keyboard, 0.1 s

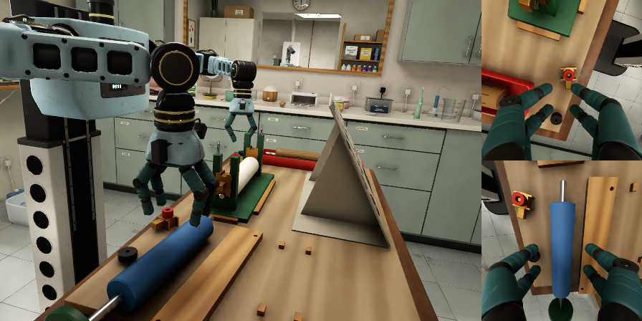R -89 227 485, 2 100 4, 94 -1 -35, 67, tips 18 -42 131, 19 42 131, -19 42 131, -19 -41 131. L 13 235 1089, 1 100 -10, -100 1 -1, 26, tips 18 21 131, 19 -21 131, -19 -21 131, -19 21 131. Base. Camera 340, 2 28 96, 100 -6 0

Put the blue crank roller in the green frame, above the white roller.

R> a4 f6 s9 k1 L> a2 f8 w3 q1 x1
